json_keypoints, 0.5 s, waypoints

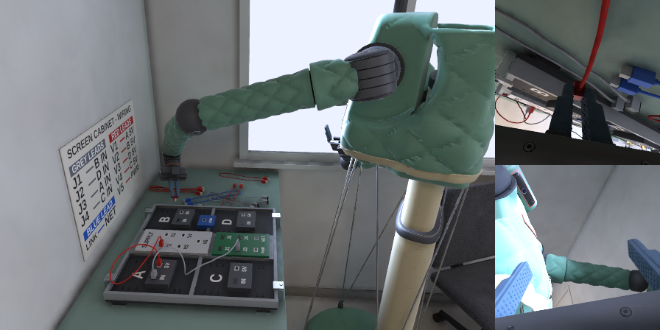R 245 -190 1178, 20 47 86, 98 -15 -14, 110. L 807 247 912, -48 56 -67, -64 -75 -16, 11. Base. Camera -108 1272 1664, 44 -80 -41, -88 -48 1
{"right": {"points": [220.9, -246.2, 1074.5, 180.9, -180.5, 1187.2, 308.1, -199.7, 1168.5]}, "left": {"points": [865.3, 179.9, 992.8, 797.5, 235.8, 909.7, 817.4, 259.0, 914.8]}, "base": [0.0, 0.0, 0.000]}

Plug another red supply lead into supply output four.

{"right": {"points": [220.7, -246.3, 1074.6, 180.7, -180.4, 1187.3, 308.0, -199.7, 1168.7]}, "left": {"points": [870.1, 124.8, 1190.2, 820.2, 167.8, 1089.4, 832.9, 183.0, 1091.6]}, "base": [0.0, -0.1, 0.000]}
